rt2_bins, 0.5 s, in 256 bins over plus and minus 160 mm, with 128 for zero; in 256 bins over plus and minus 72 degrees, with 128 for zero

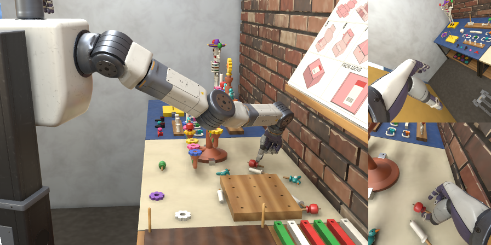R 564 -581 40, -14 34 -93, 98 -10 -18, 26, tips 15 18 124, 15 75 126, 6 44 74, -10 40 66, -22 39 60. L 549 299 587, 0 0 -100, -100 0 0, 96, tips 15 12 123, 21 -106 124, 4 -106 125, -13 -107 122, -28 -104 102. Base. Camera -920 -696 601, 93 26 -28, 27 -96 -1

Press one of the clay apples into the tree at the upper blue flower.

0 122 145 116 128 128 127 185 128 128 128 128 128 128 128 128 128 128 128 128 128 128 128 128 128 128 128 128 128 0 128 128 128 128 128 128 128 128 128 128 128 128 128 128 128 128 128 128
